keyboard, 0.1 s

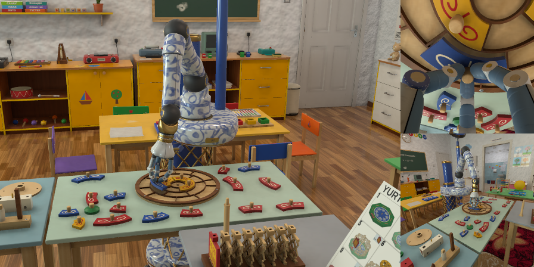R -155 680 1552, -20 98 -10, 26 -5 -96, 9, tips 0 -12 146, 11 6 146, -10 6 146. Base. Camera 1480, 0 31 95, 100 -1 0

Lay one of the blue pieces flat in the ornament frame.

> a1 f2 s1 x9
